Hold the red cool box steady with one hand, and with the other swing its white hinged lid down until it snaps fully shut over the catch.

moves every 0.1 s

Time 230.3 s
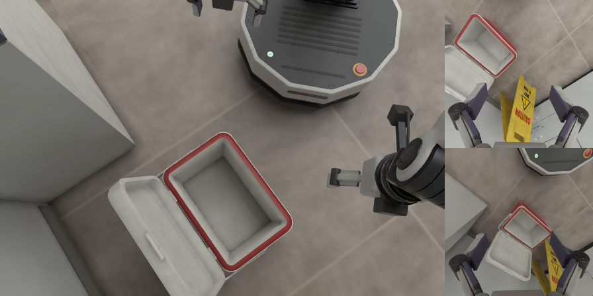C579 R501649339500600500598500480096e495516333 L557651260500600500598500480096e589546313

R501499501 L501499501
R501500501 L501500501
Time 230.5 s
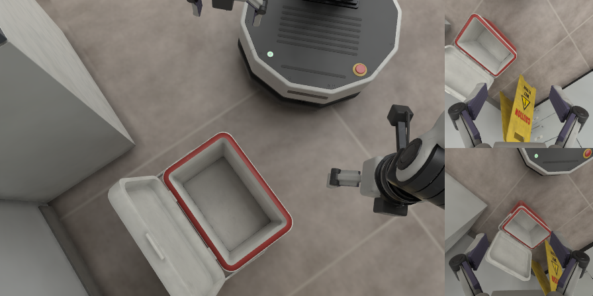C579 R501649339500600500598500480096e495516333 L556651260500600500598500480096e589546313

R501503501e501505499 L501503501e501508499
R501507501e502509499 L502507501e501512499
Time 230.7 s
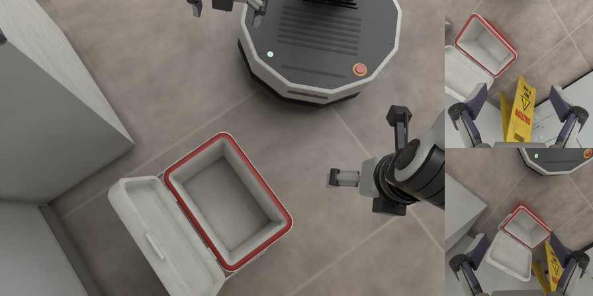C579 R501650339500600500598500480096e495517333 L556652260500600500598500480096e589547313

R501511500e502513500 L501510501e501515499
R502514500e502516500 L501513501e501519499
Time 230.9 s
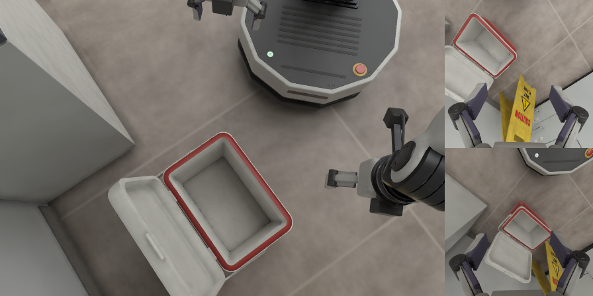C579 R501653339500600500598500480096e495520333 L556655260500600500598500480096e589550313

R502517501e501519499 L501517501e501522499
R501521501e501523498 L501521501e502526498
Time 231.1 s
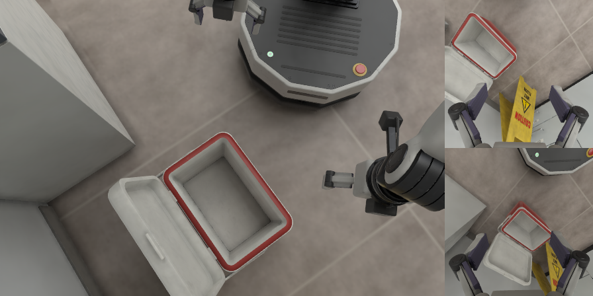C579 R501657339500600500598500480096e495523333 L557659260500600500598500480096e589554313

R501524500e500526497 L501524501e502529498
R501524501e501526498 L501524501e501528498
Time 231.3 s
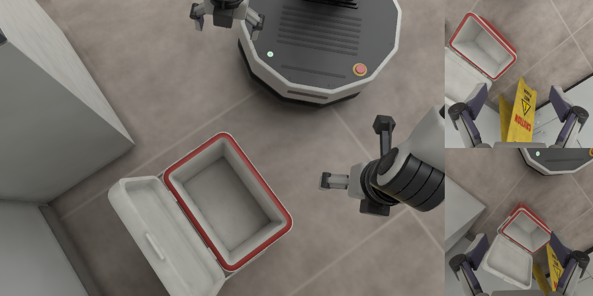C579 R501663339500600500598500480096e495529332 L557665260500600500598500480096e589559313

R501521501e501522499 L501521501e501525499
R501519501e501521500 L501519501e501524499
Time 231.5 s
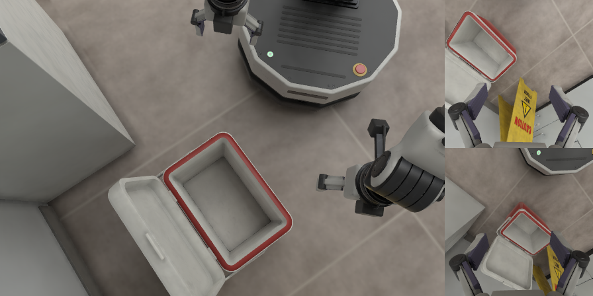C579 R501668339500600500598500480096e495534332 L557670260500600500598500480096e589564313

R501520501e501522499 L501520501e501525499
R501519501e501521500 L501519501e501524499
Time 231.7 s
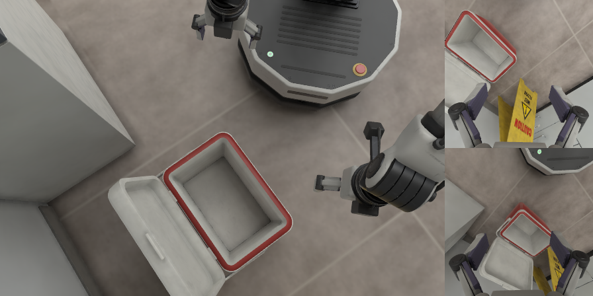C579 R501672339500600500598500480096e495539332 L557674260500600500598500480096e589569313

R501521500e501523499 L501521501e501526499
R501519500e501521499 L501519501e501524499
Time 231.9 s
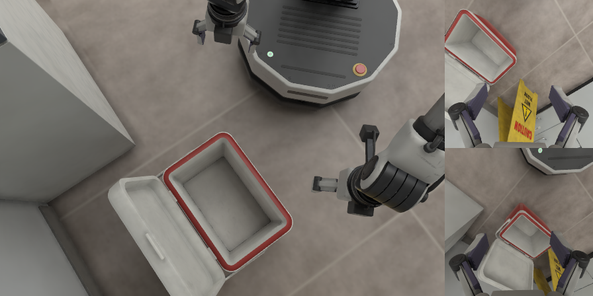C579 R501677339500600500598500480096e495543332 L557679260500600500598500480096e589573313

R501518501e501520499 L501518501e501523499
R501518501e501520499 L501518501e501523499
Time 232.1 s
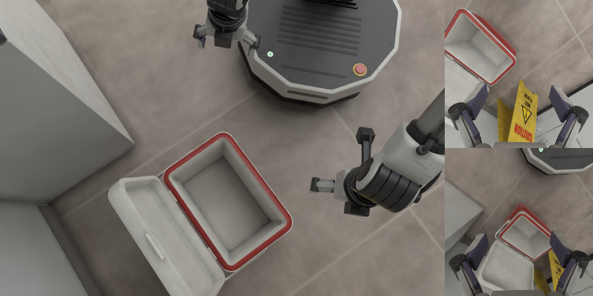C579 R501681339500600500598500480096e495547332 L557683260500600500598500480096e589578313

R501517501e501519500 L501516501e501521499
R501518501e501520500 L501518501e501523499
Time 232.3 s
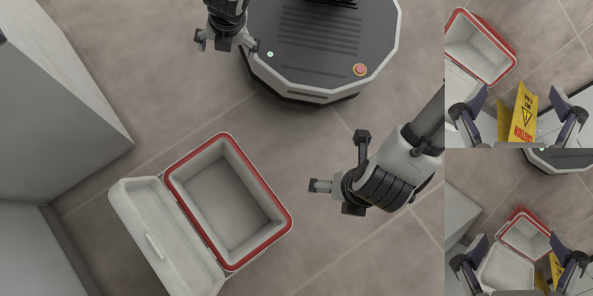C579 R501685339500600500598500480096e495551332 L557687260500600500598500480096e589581313

R501519501e501521500 L501519501e501524499
R501519500e501521500 L501519501e501524499
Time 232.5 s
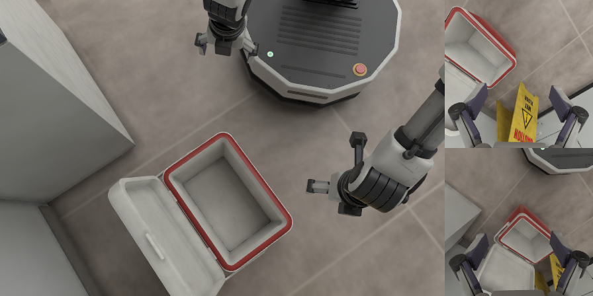C579 R501689339500600500598500480096e495556332 L557691260500600500598500480096e589586313

R501520500e501522499 L501520501e501524499
R501520501e501522499 L501520501e501525499
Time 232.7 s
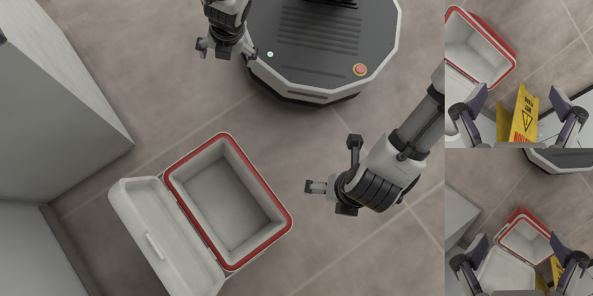C579 R501694339500600500598500480096e495560332 L557696260500600500598500480096e589591313

R501519501e500521500 L501519501e501524499
R501519501e500521500 L501519501e501524499
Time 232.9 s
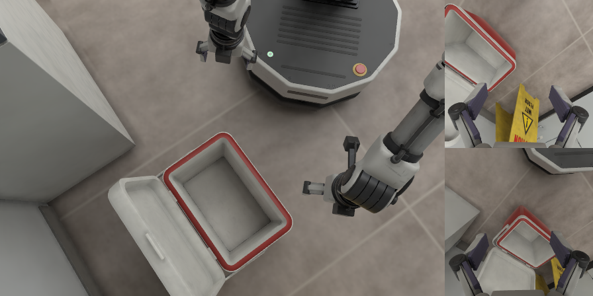C579 R501698339500600500598500480096e495565332 L557700260500600500598500480096e589595313

R501521500e501523499 L501521501e501526499
R501520500e501522500 L501520501e501525499
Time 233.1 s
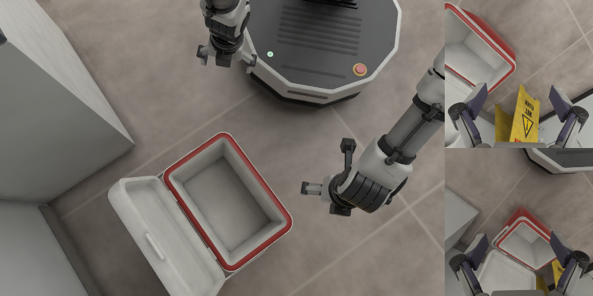C579 R501703339500600500598500480096e495570332 L557705260500600500598500480096e589600313

R501521501e500523499 L501521501e501525499
R501519501e500521499 L500519501e501524499
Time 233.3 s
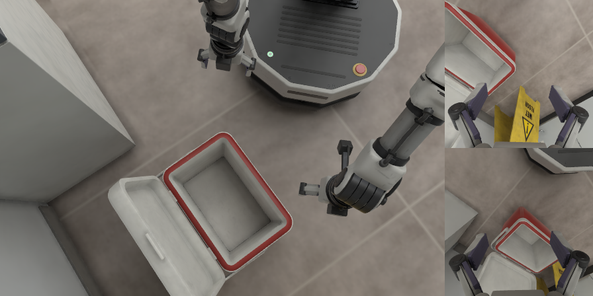C579 R501708339500600500598500480096e495574332 L557710260500600500598500480096e589604313

R500517500e500519500 L500517501e501522499
R500518500e500519500 L501517501e501522499
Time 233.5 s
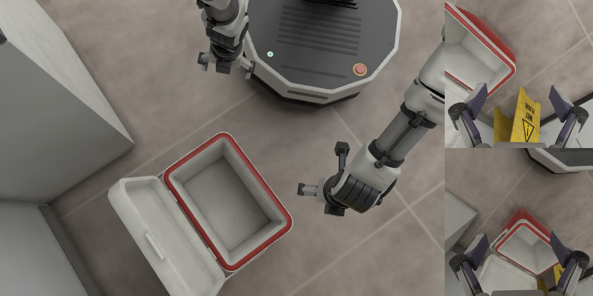C579 R501712339500600500598500480096e495578332 L557714260500600500598500480096e589609313

R501519501e501521499 L501519501e501524499
R501519501e501521499 L501519500e501524499
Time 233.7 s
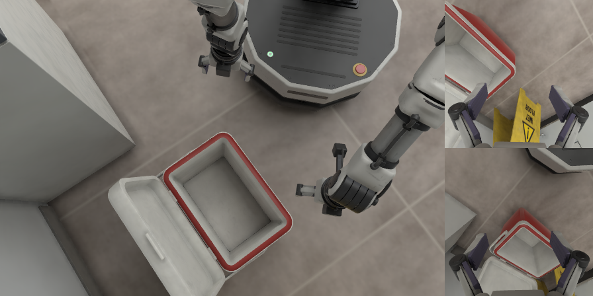C579 R501716339500600500598500480096e495583332 L557718260500600500598500480096e589613313

R501518501e501520500 L501518500e501523499
R501520500e501522499 L501519501e501524499
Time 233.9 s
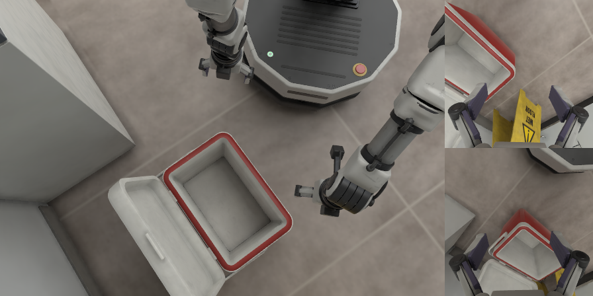C579 R501720339500600500598500480096e495587332 L557722260500600500598500480096e589617313

R501519500e501521499 L501519501e501523499
R501518501e500520500 L501519501e501523499
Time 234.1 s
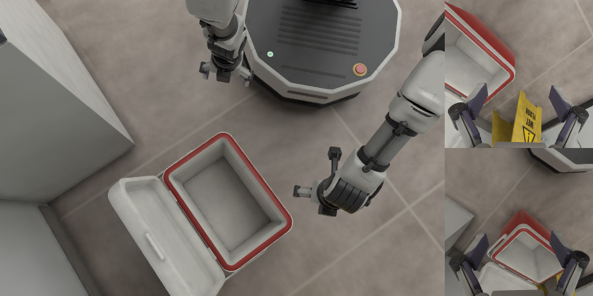C579 R501725339500600500598500480096e495591332 L557727260500600500598500480096e589622313

R501516501e500518501 L501517501e500521500
R500515500e500516502 L500514501e500519500
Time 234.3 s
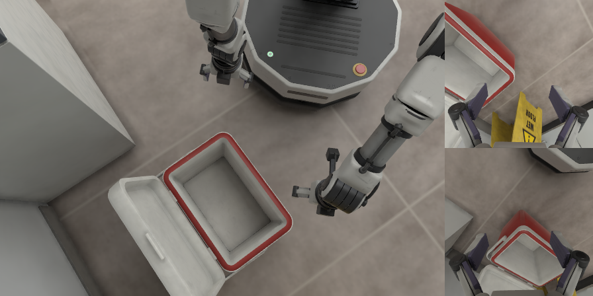C579 R501728339500600500598500480096e495595332 L557731260500600500598500480096e589626313

R500511500e501513502 L500510501e500515500
R501507501e501509500 L501506501
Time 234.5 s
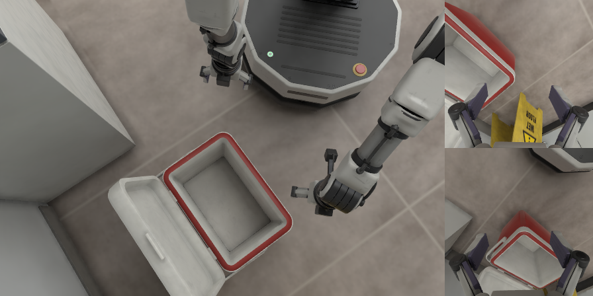C579 R501731339500600500598500480096e495598333 L557733260500600500598500480096e589628313

R501503501 L501502500
hold
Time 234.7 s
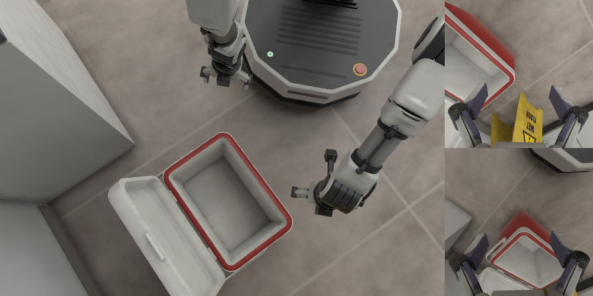C579 R501731339500600500598500480096e495599333 L557733260500600500598500480096e589629313

L501501501
hold
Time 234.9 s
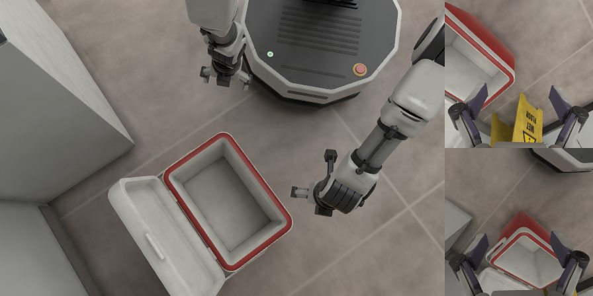C579 R501731339500600500598500480096e495599333 L557733260500600500598500480096e589629313

hold
R498497487496497499460 L503512500496503501460
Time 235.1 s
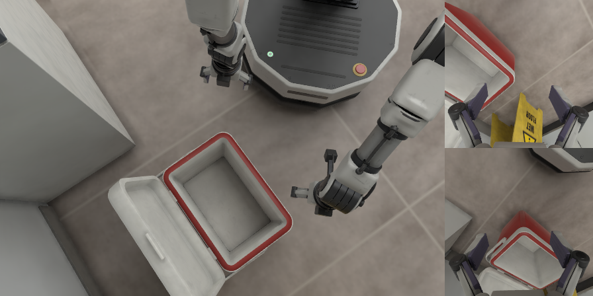C579 R501731339501600500598499481096e495599333 L557734260500600499598500479096e589629313

R495494471492493499460 L505527500492507502500
R492491459490490499461 L506540503490510503500
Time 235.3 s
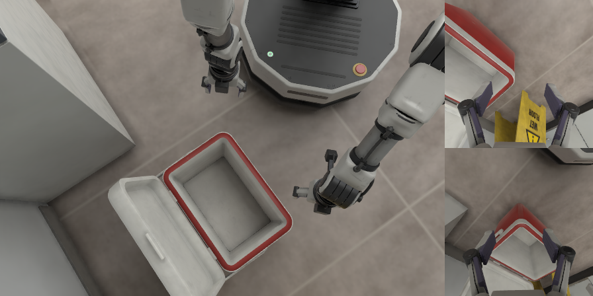C579 R499730331502600493599497487064e494597334 L558741260498600493596500473072e589631313

R490487452488487499500 L508546505488512504500
R487484449487486499500 L508548506487513505500
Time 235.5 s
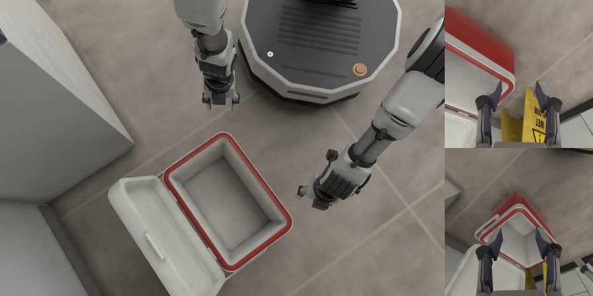C579 R497727320504599484600496498055e492595336 L559751261494599485593500464056e589636312

R485482449486486501500 L507547508488514505500
R483480450486486503500 L505545510488514506500
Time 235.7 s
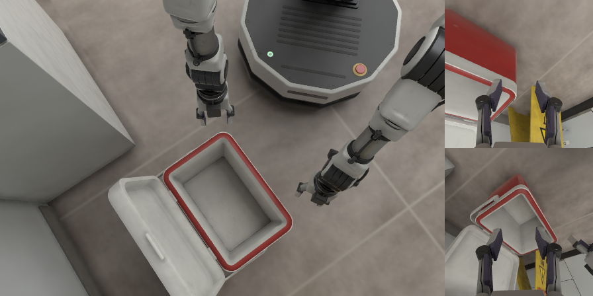C579 R493723309505597475600497509055e489594338 L561762263488597478589501454056e590642312

R483479452486487504500 L504541510488514507500
R482478453487487505500 L502536509488513508500
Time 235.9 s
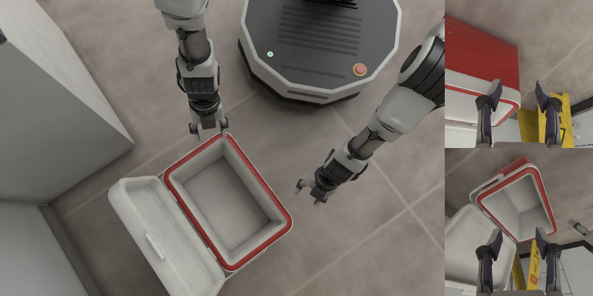C579 R489719299505594466598502519055e487592340 L561770265480594471584501446056e592648311

R480477453487487506500 L499533508488513509500
R479477454487487507500 L496529507488512509500
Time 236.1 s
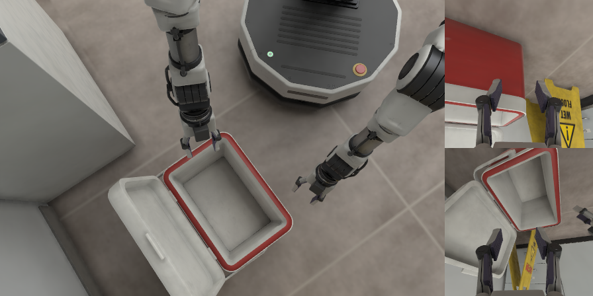C579 R484714288504591458596508528055e485591341 L561777266471590466578502438056e595655311

R479477454487488508500 L494526507488511509500
R478478453487488509500 L493521505487511509500
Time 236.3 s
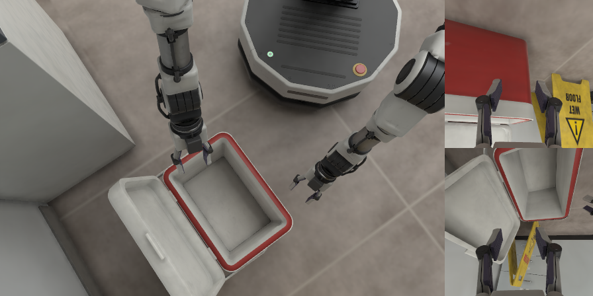C579 R479709278503587451592517536055e483591342 L559783267463584461573501432056e597662311

R477479454487488509500 L492517503487511510500
R474481454487489510500 L491513502487510510500
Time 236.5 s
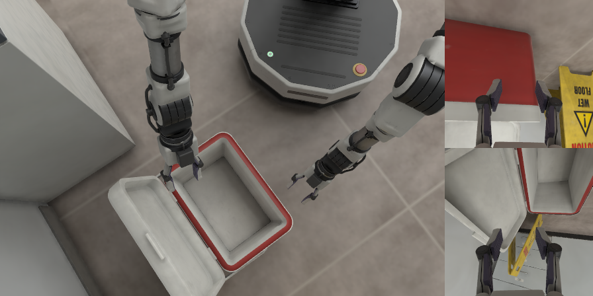C579 R474705269502582443587527542055e482593342 L557786268454578457567499426056e599669312

R473484455488489510500 L491509501486509509500
R473488458489490510500 L492506500486509509500
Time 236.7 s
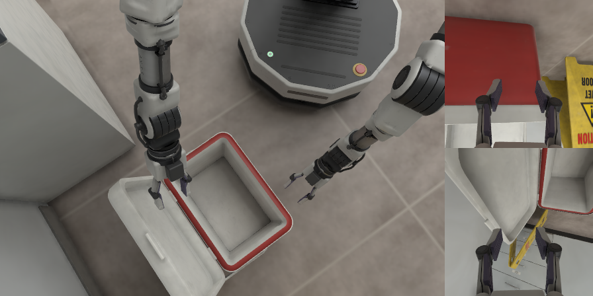C579 R468702259501578437581536547055e480596341 L555788268446570453562495422056e602675314

R475494464490491509500 L493503499488507508500
R480498472493493507500 L495500499491505506500
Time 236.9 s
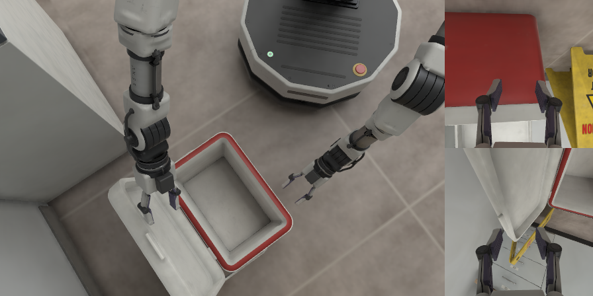C579 R462701252501574432575544549055e478601339 L553789267440563450559492420056e604680315

R485500481495495505500 L496499500493504505500
R492500490497498503500 L498499500
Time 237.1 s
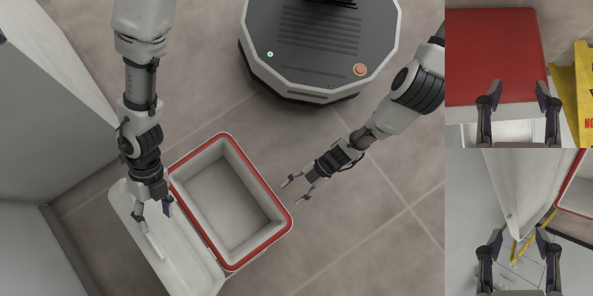C579 R460702248501572430572548550055e477605338 L553789267437559449557491418056e605683316

hold
hold
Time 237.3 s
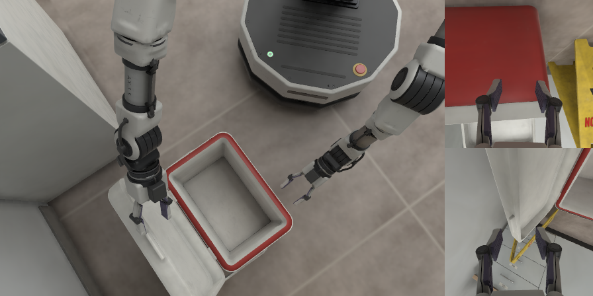C579 R459702248501572430572548550055e477605338 L553789267437559449557491418056e605683317

hold
hold
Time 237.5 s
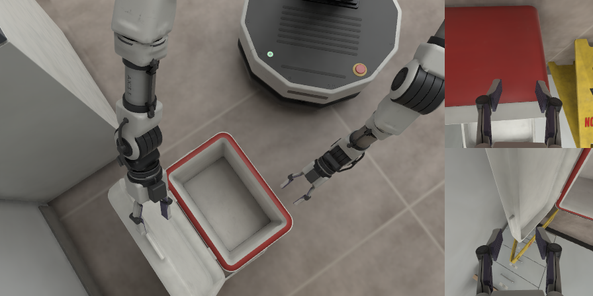C579 R459702248501572430572548550055e477606338 L553789267437559449557491418056e605683317

hold
L500498501
R502498502
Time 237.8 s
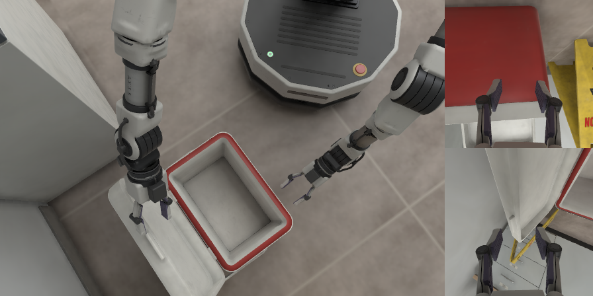C579 R459702248501572430572548550055e477606337 L553789267437559449557491418056e605683317

hold
hold
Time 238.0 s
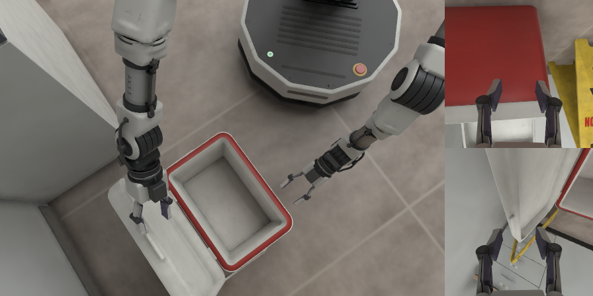C579 R459702248501571430572548550055e477605338 L553789267437559449557491418056e605683317

hold
R502508493 L492499495
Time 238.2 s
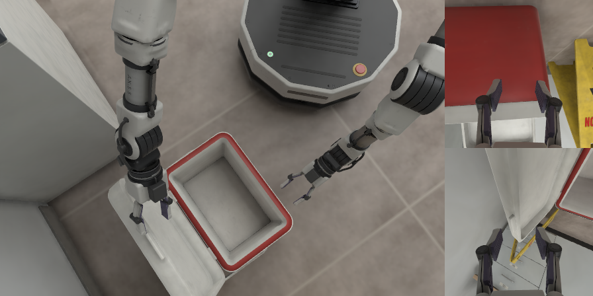C579 R459702247500571430572548550055e477605338 L552789267437559449557491418056e605683317

R502517485 L483498489
R502520482 L482499488
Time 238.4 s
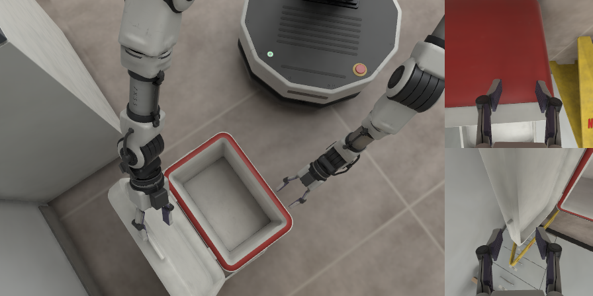C579 R460707243501572430572548550055e479610335 L548789264437559450557491418056e604685319

R502516483 L486499490
R503512487 L490497492
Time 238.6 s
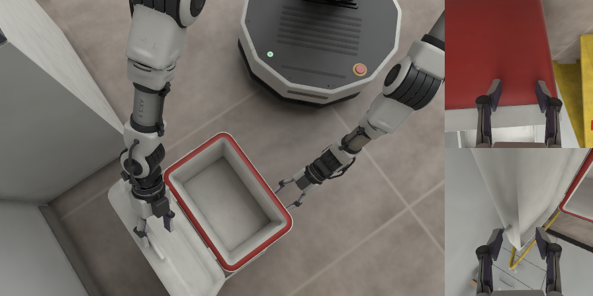C579 R460710240501572430572548550055e480616332 L545789262437559450557491418056e604688321

R505508493 L494498496
R512500503499499500500 L496498498
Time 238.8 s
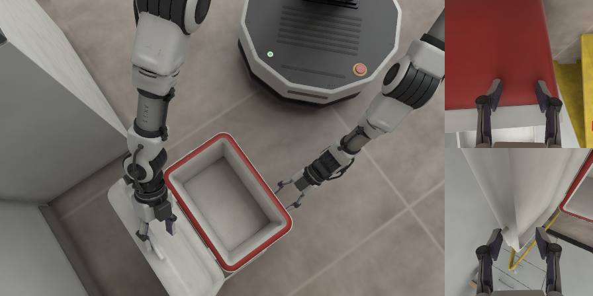C579 R461712239501572430572548550055e482619331 L544789261437559450557491418056e604689322

R521493513499499499500
R529491520500499498500 L498498499
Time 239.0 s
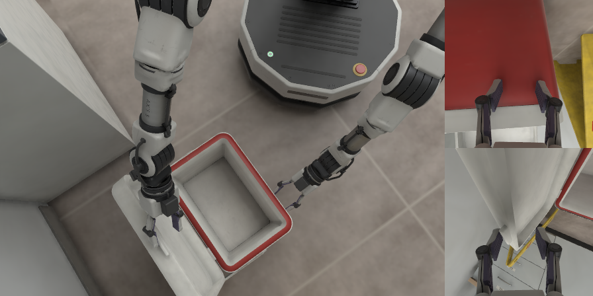C579 R466710242502571430572548550055e483615331 L544789261437559450557491418056e604690322

R533492524500499498500
R535494526500499498500
